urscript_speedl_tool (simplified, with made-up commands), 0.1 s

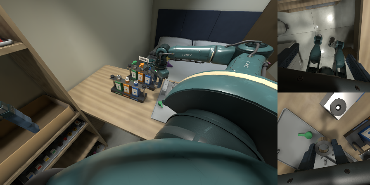R 119 389 468, -1 100 0, -48 -1 88, 37. L -295 215 55, 0 100 0, 71 0 71, 110. Base. Head -45 45. Camera 546, 0 71 71, 100 0 0

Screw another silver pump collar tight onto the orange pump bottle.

right: speedl(in_tool([0.083, 0.131, -0.059, 0.02, 0.01, -1.34]), a=5)
right: rq_move(179)
left: speedl(in_tool([0.000, 0.000, 0.000, 0.00, 0.00, 0.00]), a=5)
left: rq_move(0)
set_base([0.000, 0.000, 0.00])
set_head([0.00, 0.00])
